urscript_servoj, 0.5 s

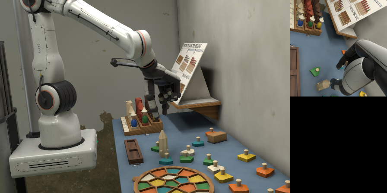R joints 30 -10 132 27 68 -125, 436 -59 164, 4 -1 -100, 64 77 2, 21, tips 22 37 176, 22 97 178, 9 62 105, -14 57 94, -30 55 84. Torso joints 461. Base. Camera 248 -1261 433, 11 98 -17, 99 -12 -8
servoj([0.5295, -0.1810, 2.3086, 0.4626, 1.1950, -2.1802])
rq_move(215)
set_thumb([0.022, 0.037, 0.176])
set_index([0.022, 0.097, 0.178])
set_middle([0.009, 0.062, 0.105])
set_ring([-0.014, 0.057, 0.094])
set_little([-0.030, 0.055, 0.084])
set_torso([0.461])
set_base([0.000, 0.000, 0.0000])

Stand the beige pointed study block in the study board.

servoj([0.5691, -0.1009, 2.3001, 0.4729, 1.1643, -2.2061])
set_thumb([0.022, 0.036, 0.176])
set_index([0.022, 0.096, 0.178])
set_middle([0.009, 0.062, 0.106])
set_ring([-0.014, 0.057, 0.093])
set_little([-0.030, 0.055, 0.085])
set_base([0.000, 0.000, -0.0001])
